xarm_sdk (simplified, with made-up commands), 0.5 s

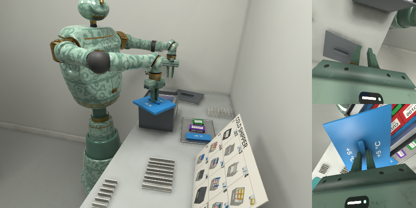R 465 -78 1078, 0 -1 -100, 39 92 -1, 14. L 401 328 1091, -1 0 -100, -98 -19 1, 21. Base. Camera 848 -916 1498, -37 82 -44, 91 41 2
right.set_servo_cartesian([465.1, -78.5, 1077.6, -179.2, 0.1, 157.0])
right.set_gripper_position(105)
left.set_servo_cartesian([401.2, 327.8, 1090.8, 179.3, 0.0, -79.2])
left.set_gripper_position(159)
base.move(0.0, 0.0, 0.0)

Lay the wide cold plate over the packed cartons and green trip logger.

right.set_servo_cartesian([465.4, -15.9, 1084.7, -179.6, 0.5, 135.3])
right.set_gripper_position(64)
left.set_servo_cartesian([401.0, 328.0, 1090.8, 179.3, -0.1, -79.2])
